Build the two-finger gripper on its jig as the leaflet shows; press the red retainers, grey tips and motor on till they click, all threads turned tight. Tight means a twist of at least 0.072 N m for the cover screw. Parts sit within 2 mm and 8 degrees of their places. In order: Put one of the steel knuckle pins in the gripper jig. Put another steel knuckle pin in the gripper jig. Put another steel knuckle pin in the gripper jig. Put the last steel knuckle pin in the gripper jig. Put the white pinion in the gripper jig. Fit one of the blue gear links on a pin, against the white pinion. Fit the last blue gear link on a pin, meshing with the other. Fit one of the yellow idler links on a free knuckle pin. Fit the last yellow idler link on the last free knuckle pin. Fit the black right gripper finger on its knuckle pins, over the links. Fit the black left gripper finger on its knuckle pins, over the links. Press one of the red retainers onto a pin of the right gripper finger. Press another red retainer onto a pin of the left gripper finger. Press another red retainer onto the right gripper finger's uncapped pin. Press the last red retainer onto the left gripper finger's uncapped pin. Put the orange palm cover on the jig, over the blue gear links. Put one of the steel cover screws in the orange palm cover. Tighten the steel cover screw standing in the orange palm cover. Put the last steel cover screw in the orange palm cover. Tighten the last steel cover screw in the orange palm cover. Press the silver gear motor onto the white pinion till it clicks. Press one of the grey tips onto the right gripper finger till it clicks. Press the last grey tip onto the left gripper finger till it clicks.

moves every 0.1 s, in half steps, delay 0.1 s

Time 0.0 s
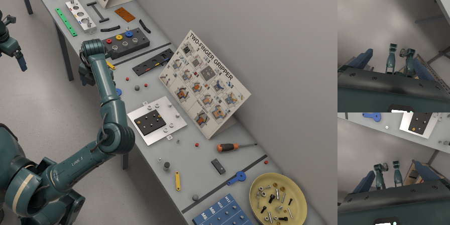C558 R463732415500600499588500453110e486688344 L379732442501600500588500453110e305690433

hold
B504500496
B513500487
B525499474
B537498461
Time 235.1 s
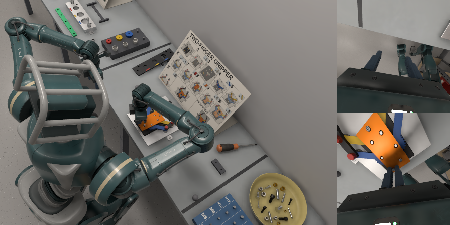C558 R502791418499600500489500401008e556722366 L451776456501600500554500416065e379724477

R502500498500616498500e496484500
R502500498500616498500
R502500498498618500500
R502500498498618500500e494482503
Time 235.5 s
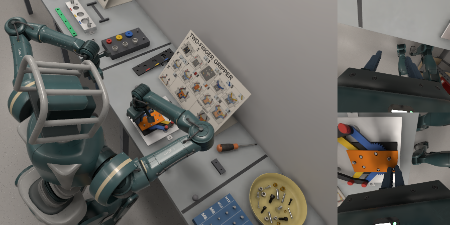C558 R503791418499600500416500445008e556720367 L451776456501600500554500416065e379724477

R502500498498616498500
R502500498498616498500
R500500498500616500500
R500500498500616500500
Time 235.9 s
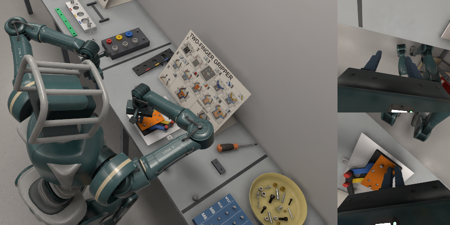C558 R503791418500600499405500531008e555717367 L451776456501600500554500416065e379724477

R500500498498616500500e492480503
R500500498498616500500
R500500498498616500500
R498500498500616500500
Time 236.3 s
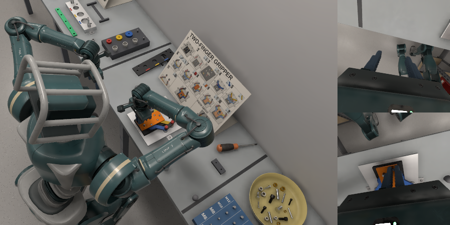C558 R503791418500600499464501593008e553713367 L451776456501600500554500416065e379724477

R498500498500616500500
R498498498498608500506e490478501
R498498498498568500500
R500498500500524500500
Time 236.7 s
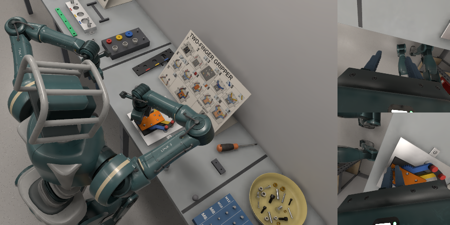C558 R503790418500600498543501590014e551709368 L451777456501600500554500416065e379724477

hold
hold
hold
R500500502500450500500
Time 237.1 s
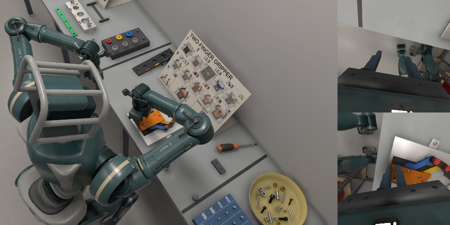C558 R503790418500600498547501588014e551709367 L451776456501600500554500416065e379724477

R500500502500402500500
R500502500500386500500
R500500500500384500500
R500500500500382500500
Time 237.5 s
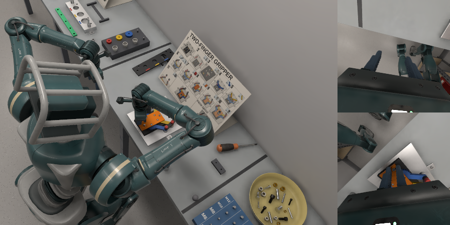C558 R503790418500600498468501595014e553714367 L451776456501600500554500416065e379724477

R500500500502384500500e506510497
R500500500500384500500
R500500500500384500500
R500502500500384500500
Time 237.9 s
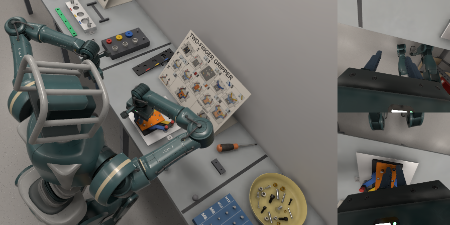C558 R503790418500600499406500535014e555717367 L451776456501600500554500416065e379724477

R500500500500384500500
R500500500500382500500e504510498
R500500500500382500500
R500500500500384500500
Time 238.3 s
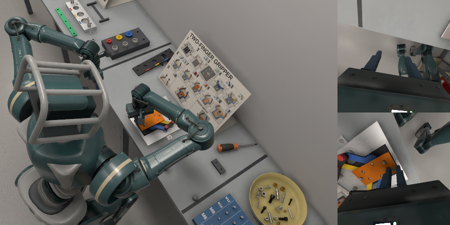C558 R503791418500600499414500449014e555720367 L451777456501600500554500416065e379724477

R500500500500384500500
R500500500500384502500e504508498
R500500500500384500500
R500500500500384500500
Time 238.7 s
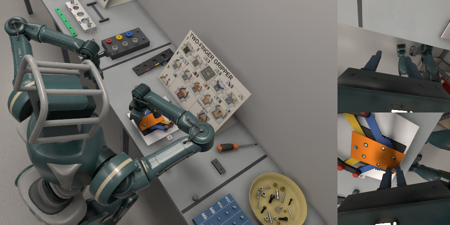C558 R503790418499600499485499401014e556722367 L451776456501600500554500416065e379724477

R500500500500384500500
R500500500500384500500
R500500500500384500500
R500500500500384500500e500504500
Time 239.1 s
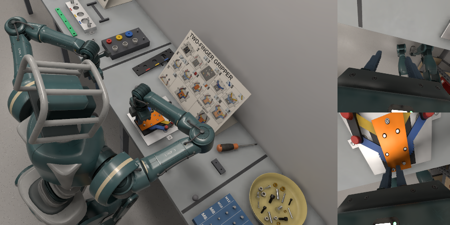C558 R503790418499600499567500426014e557725367 L451776456501600500554500416065e379724477

R500500500500384500500
R500500500500382500500
R500500500500390500494
R502500500500434500500
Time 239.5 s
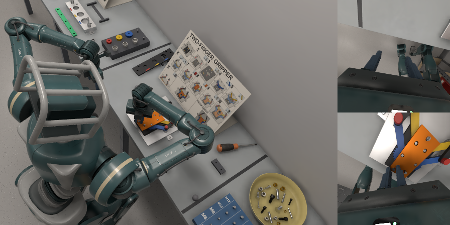C558 R503790418499600499600501509009e557727367 L451776456501600500554500416065e379724477

R500500500500478500500
hold
R500500500500508500497
R500500500500550500500e498488500
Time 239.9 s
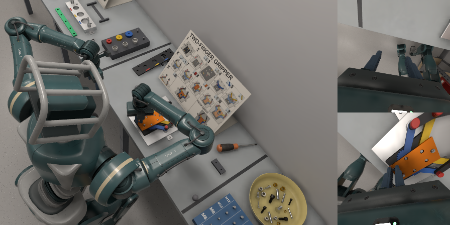C558 R503790418499600499599501511008e557727367 L451776456501600500554500416065e379724477

R500500500500594500500
R500500500500612500500
R500500500500616500500
R500500500500616500500
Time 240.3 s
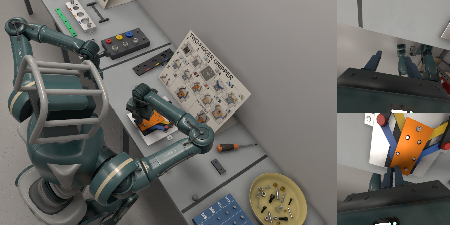C558 R503790418499600499578500437008e557725367 L451776456501600500554500416065e379724477

R502500500500616500500e498490500
R502500500500616500500
R502500500500616500500e496484500
R502500500500618500500
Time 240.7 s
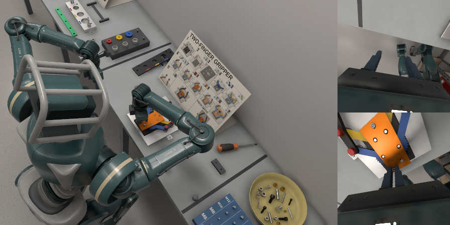C558 R503790418499600500501500400008e556723367 L451777456501600500554500416065e379724477

R502500500500618500500
R502500500500616500500
R502500498500616500500e496486500
R502500498498616500500
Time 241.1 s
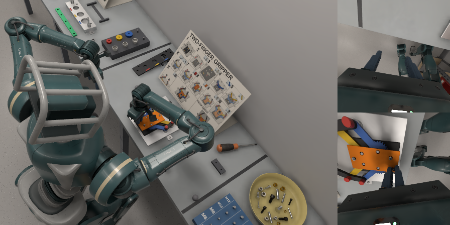C558 R503790418499600500423500437008e556720366 L451776456501600500554500416065e379724477

R502500498498616500500
R502500498498616498500e494482503
R502500498498616498500
R500500498500616500500
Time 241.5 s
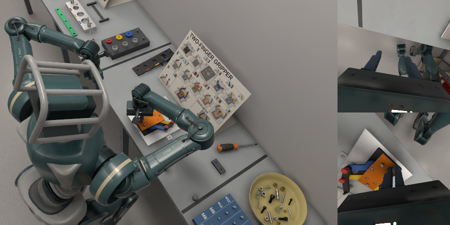C558 R503791418500600499402500520008e555717367 L451776456501600500554500416065e379724477

R500500498500616500500
R500500498498618500500e492480503
R500500498498618500500
R500500498498616500500
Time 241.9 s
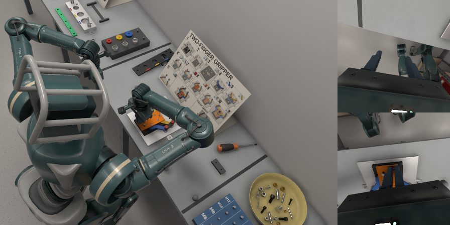C558 R503791418500600499454501589008e554714367 L451776456501600500554500416065e379724477

R500500498498616500500
R500500498500616500500
R500500498500608500506e488478503
R500500498498566500500
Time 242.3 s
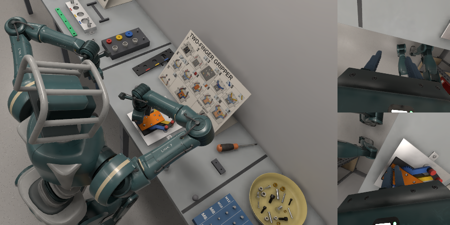C558 R503791418500600499538501593010e552710367 L451776456501600500554500416065e379724477

R500500500498522500500
R500500502500504500500
hold
hold
R500500500500450500500
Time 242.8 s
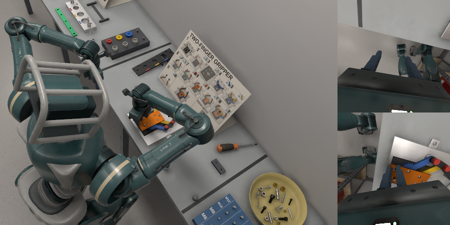C558 R503791418500600499547501588014e552709367 L451776456501600500554500416065e379724477

R500500500500402500500
R500500500500386500500
R500500500500384500500
R500500500500382500500
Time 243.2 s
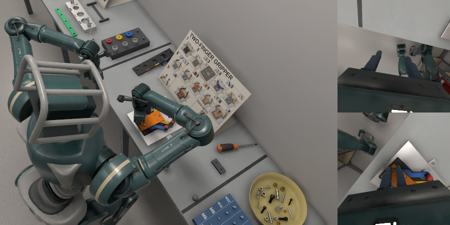C558 R503791418500600499479501598014e553714367 L451776456501600500554500416065e379724477

R500500500502384500500
R500500500502384500500e504510498
R500500500500384500500
R500500500500384500500
